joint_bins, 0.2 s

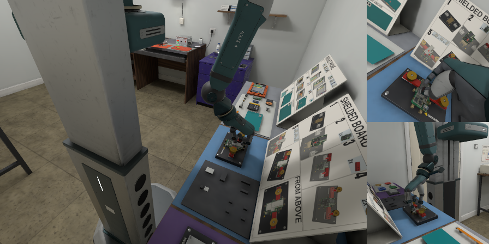R joints 76 76 119 -54 18, 182 -391 41, 19 -1 -98, 0 -100 1, 4, tips 15 33 125, 16 60 125, 6 44 74. Torso joints 909. Base. Camera -370 -413 483, 73 35 -58, 46 -89 4

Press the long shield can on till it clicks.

128 129 128 127 128 10 128 128 128 128 128 128 128 128 128 128 128 128 128
